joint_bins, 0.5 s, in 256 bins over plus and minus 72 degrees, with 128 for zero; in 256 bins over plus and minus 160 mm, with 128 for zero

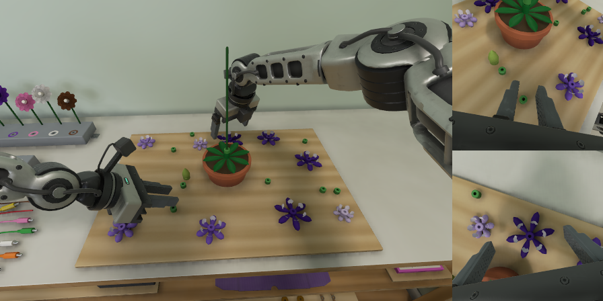R joints 97 14 -125 50 -64 52 6, 648 -132 67, 28 13 -95, 41 -91 0, 105. L joints 113 33 -147 116 -58 -6 -27, 429 51 68, 28 -69 -67, -93 -38 0, 26. Torso joints 341. Base. Head -11 42. Camera 122 -16 460, 73 -14 -67, -19 -98 0

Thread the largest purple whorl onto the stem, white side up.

120 125 128 121 127 124 126 234 128 128 128 128 128 128 128 61 128 128 128 128 128 128
